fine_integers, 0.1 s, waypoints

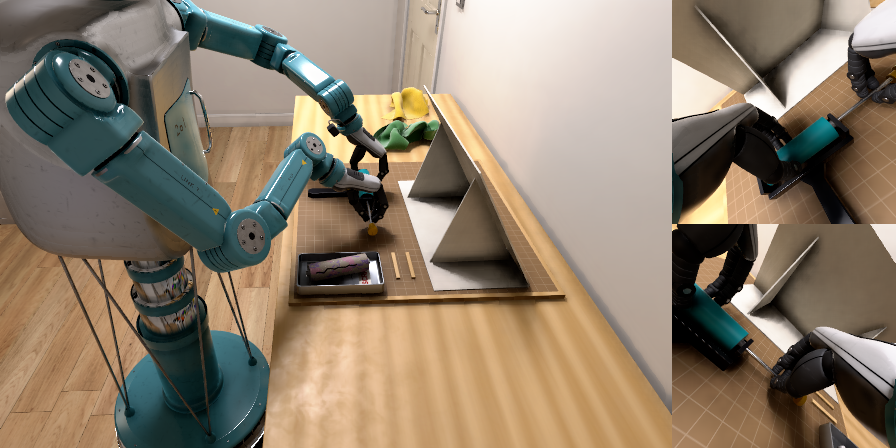R 499 34 42, 21 -3 -98, 98 0 21, 3, tips 16 37 125, 22 56 126, 4 56 126. L 506 182 47, -14 -11 -98, -99 5 13, 29, tips 15 -24 124, 22 -67 125, 3 -68 125. Camera 368 -809 638, 5 81 -59, 100 -6 0
49877,3411,4200,20995,20896,1959,328,1560,3732,12467,2229,5556,12614,393,5564,12567,50572,18181,4711,20535,-21403,-281,2862,1550,-2409,12427,2223,-6722,12508,316,-6820,12499

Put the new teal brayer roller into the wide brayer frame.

49902,3450,4200,20992,20901,1962,611,1566,3592,12463,2228,5808,12609,393,5816,12562,50540,18244,4536,20579,-21453,-473,1472,1571,-4518,11828,2152,-5447,12113,341,-6119,12292
